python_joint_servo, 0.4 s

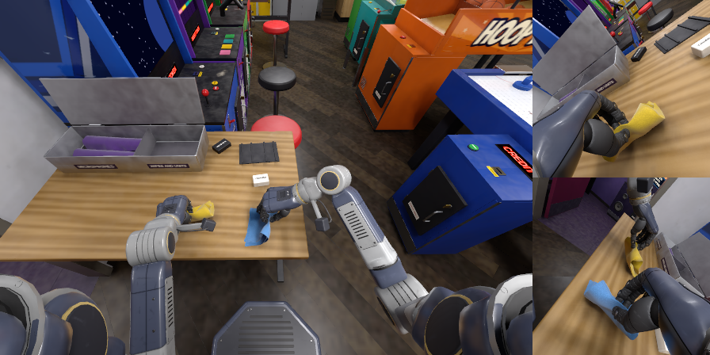R joints 38 25 -60 101 62 -85 -53, 389 -14 77, 1 16 -99, 3 99 16, 0, tips 17 43 122, 20 59 125, 4 57 125, -12 53 122, -27 55 109. L joints 26 -19 -19 129 -9 -62 3, 396 237 79, 20 5 -98, -95 -23 -21, 0, tips 16 -43 122, 21 -59 125, 4 -57 124, -13 -54 122, -28 -56 109. Torso joints 589. Base. Head 0 52. Camera 107 0 643, 61 0 -79, 0 -100 0
right.servo_j([0.668, 0.441, -1.052, 1.756, 1.085, -1.483, -0.929])
right.gripper.move(0.000)
right.move_thumb(0.017, 0.043, 0.122)
right.move_index(0.020, 0.059, 0.125)
right.move_middle(0.004, 0.057, 0.125)
right.move_ring(-0.012, 0.053, 0.122)
right.move_little(-0.027, 0.055, 0.109)
left.servo_j([0.454, -0.332, -0.331, 2.255, -0.160, -1.081, 0.059])
left.gripper.move(0.000)
left.move_thumb(0.016, -0.043, 0.122)
left.move_index(0.021, -0.059, 0.125)
left.move_middle(0.004, -0.057, 0.124)
left.move_ring(-0.013, -0.054, 0.122)
left.move_little(-0.028, -0.056, 0.109)
torso.move(0.589)
base.move(0.000, 0.000, 0.000)
head.move(-0.001, 0.908)

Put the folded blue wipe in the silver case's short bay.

right.servo_j([0.662, 0.417, -1.027, 1.816, 1.075, -1.452, -0.848])
right.move_thumb(0.018, 0.060, 0.115)
right.move_index(0.020, 0.046, 0.120)
right.move_middle(0.004, 0.052, 0.123)
right.move_ring(-0.012, 0.052, 0.122)
left.servo_j([0.450, -0.294, -0.327, 2.282, -0.138, -1.096, 0.043])
left.move_thumb(0.018, -0.058, 0.115)
left.move_index(0.020, -0.046, 0.120)
left.move_middle(0.004, -0.054, 0.123)
